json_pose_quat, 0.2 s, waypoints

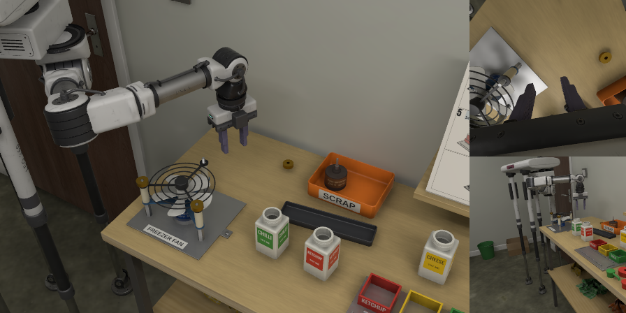R 672 -74 139, 0 -1 -100, 76 65 0, 43. Base. Camera 883 -1124 998, -15 75 -64, 99 16 -5
{"arm": {"position": [0.672, -0.074, 0.139], "rotation": [0.001, 0.419, 0.908, -0.003], "gripper": 0.043}, "base": [0.000, 0.000, 0.000]}

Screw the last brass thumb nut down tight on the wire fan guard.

{"arm": {"position": [0.717, -0.045, 0.128], "rotation": [0.001, 0.259, 0.966, -0.002]}}
